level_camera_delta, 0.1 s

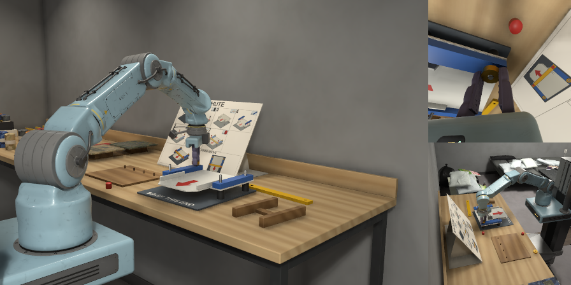R -58 304 1513, 0 100 0, 18 0 98, 25. Base. Camera 379, 0 16 99, 100 -1 0

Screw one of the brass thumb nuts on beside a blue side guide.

R499500500500499500514 B500500500
